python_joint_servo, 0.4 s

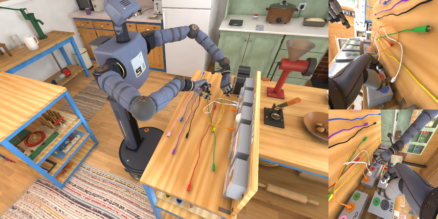R joints 95 31 -108 119 19 -43 17, 543 22 1053, 82 0 -58, 0 100 0, 12, tips 15 27 124, 15 66 125, 6 43 74, -10 40 66, -21 39 59. L joints 92 44 -128 70 -3 36 31, 654 239 922, 61 -17 -78, 24 97 -3, 13, tips 15 -28 124, 15 -66 125, 6 -44 74, -10 -40 66, -22 -39 60. Torso joints 745. Base. Camera 633 -747 1691, -32 64 -70, 92 39 -7
right.servo_j([1.657, 0.544, -1.891, 2.080, 0.338, -0.754, 0.299])
right.gripper.move(0.012)
right.move_thumb(0.015, 0.027, 0.124)
right.move_index(0.015, 0.066, 0.125)
right.move_middle(0.006, 0.043, 0.074)
right.move_ring(-0.010, 0.040, 0.066)
right.move_little(-0.021, 0.039, 0.059)
left.servo_j([1.611, 0.773, -2.229, 1.218, -0.059, 0.635, 0.540])
left.gripper.move(0.013)
left.move_thumb(0.015, -0.028, 0.124)
left.move_index(0.015, -0.066, 0.125)
left.move_middle(0.006, -0.044, 0.074)
left.move_ring(-0.010, -0.040, 0.066)
left.move_little(-0.022, -0.039, 0.060)
torso.move(0.745)
base.move(0.000, 0.000, 0.000)

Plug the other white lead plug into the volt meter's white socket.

right.move_index(0.015, 0.065, 0.125)
right.move_middle(0.007, 0.043, 0.074)
right.move_little(-0.021, 0.039, 0.060)
left.servo_j([1.663, 0.730, -2.288, 1.178, -0.077, 0.698, 0.642])
left.gripper.move(0.012)
left.move_thumb(0.015, -0.027, 0.124)
left.move_little(-0.021, -0.039, 0.060)
